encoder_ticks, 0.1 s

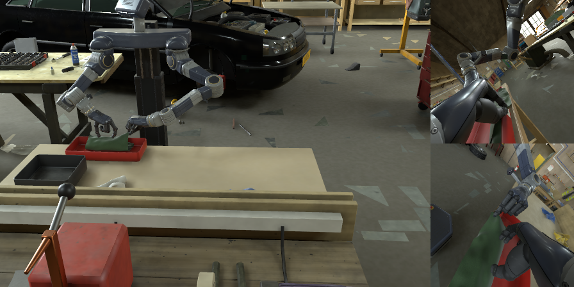R joints 39 53 -61 85 80 -89 -56, 476 -110 898, 0 1 -100, 0 100 1, 56, tips 15 11 124, 24 82 125, 6 82 125, -10 40 66, -22 39 60. L joints 43 72 -108 82 -24 50 79, 423 -5 891, -8 -57 -82, 12 81 -57, 0, tips 13 -42 124, 17 -50 125, 6 -45 63, -10 -43 56, -22 -42 51. Torso joints 560. Base. Camera 2356 537 1744, -90 -5 -43, -5 100 -1
2494,2652,1353,3016,2961,1031,1411,56,15,11,124,24,82,125,6,82,125,-10,40,66,-22,39,60,2534,2863,819,2984,1772,2612,2947,0,13,-42,124,17,-50,125,6,-45,63,-10,-43,56,-22,-42,51,560,0,0,2048

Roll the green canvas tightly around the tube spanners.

2488,2641,1344,3015,2944,1044,1409,56,15,11,124,24,81,125,6,81,125,-10,40,66,-21,39,60,2534,2863,818,2985,1772,2612,2947,1,18,-70,110,22,-23,110,6,-45,63,-10,-43,56,-21,-41,51,560,0,0,2048
